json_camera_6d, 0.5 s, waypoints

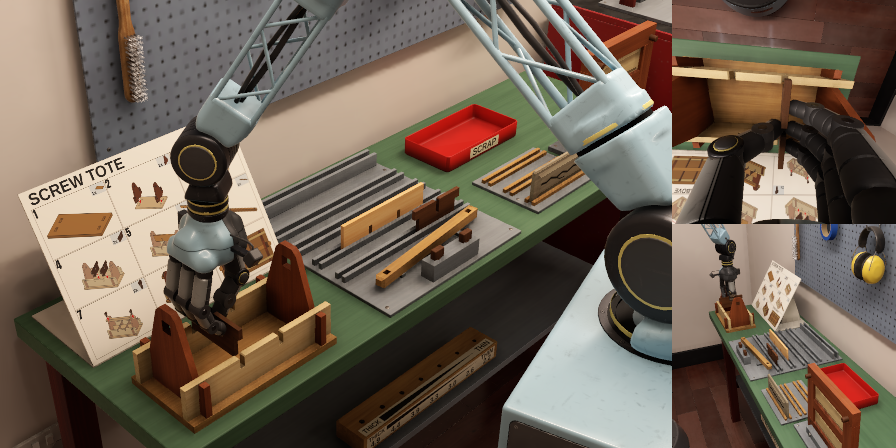R -190 133 1537, -3 86 52, -69 36 -63, 1, tips 0 -13 176, 30 12 178, 0 11 177, -30 10 178. Camera 1043, 0 -84 -54
{"arm": {"position": [-0.190, 0.133, 1.537], "rotation": [0.726, 0.372, -0.578, -0.687, 0.358, -0.632], "gripper": 0.001, "thumb": [0.000, -0.013, 0.176], "index": [0.030, 0.012, 0.178], "middle": [0.000, 0.011, 0.177], "ring": [-0.030, 0.010, 0.178]}}

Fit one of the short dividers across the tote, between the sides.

{"arm": {"position": [-0.190, 0.145, 1.544], "rotation": [0.726, 0.373, -0.578, -0.687, 0.358, -0.632], "gripper": 0.000, "thumb": [0.000, 0.010, 0.164], "index": [0.030, -0.002, 0.172], "middle": [0.000, 0.001, 0.173], "ring": [-0.030, -0.007, 0.170]}}
